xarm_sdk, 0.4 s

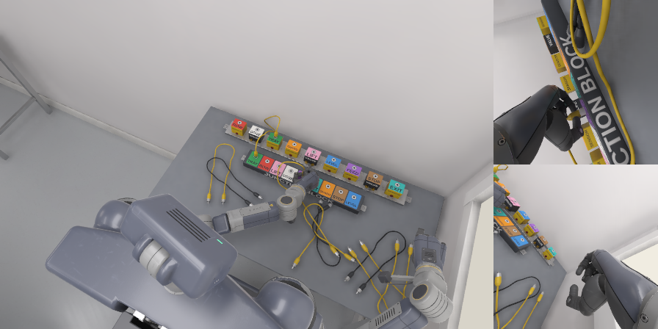R 434 -499 242, 38 -17 -91, 91 24 34, 11, tips 17 29 106, 17 65 108, 6 43 74, -10 40 66, -22 39 60. L 627 -84 54, 74 53 -41, -57 82 5, 1, tips 18 -35 105, 19 -58 108, 7 -45 63, -10 -43 56, -22 -42 51. Base. Camera -16 -199 1236, 42 24 -87, 45 -89 -3
right.set_servo_cartesian([433.9, -498.9, 242.2, 159.5, 14.2, 99.7])
right.set_gripper_position(96)
right.move_thumb(17.2, 28.6, 106.2)
right.move_index(17.4, 65.5, 108.1)
right.move_middle(6.2, 43.3, 74.0)
right.move_ring(-9.8, 40.0, 65.8)
right.move_little(-21.6, 38.8, 59.6)
left.set_servo_cartesian([627.0, -84.3, 53.6, 173.2, 65.4, -151.5])
left.set_gripper_position(11)
left.move_thumb(18.2, -35.3, 105.3)
left.move_index(18.5, -57.9, 108.0)
left.move_middle(6.6, -45.2, 62.5)
left.move_ring(-10.4, -42.8, 56.2)
left.move_little(-22.2, -41.5, 51.1)
base.move(0.0, 0.0, 0.0)

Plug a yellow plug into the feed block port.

right.set_servo_cartesian([433.3, -498.5, 242.3, 159.4, 14.2, 99.7])
right.set_gripper_position(99)
right.move_thumb(17.0, 27.6, 106.3)
right.move_index(17.4, 65.0, 108.1)
right.move_middle(6.2, 43.6, 74.0)
right.move_ring(-9.9, 40.1, 65.7)
right.move_little(-21.4, 38.7, 59.6)
left.set_servo_cartesian([626.5, -82.6, 55.7, 172.9, 65.4, -151.7])
left.set_gripper_position(45)
left.move_thumb(18.2, -31.6, 105.8)
left.move_index(18.3, -60.3, 108.1)
left.move_middle(6.6, -45.2, 62.6)
left.move_ring(-10.6, -42.8, 56.1)
left.move_little(-21.6, -42.3, 50.5)
base.move(0.0, 0.1, 0.0)
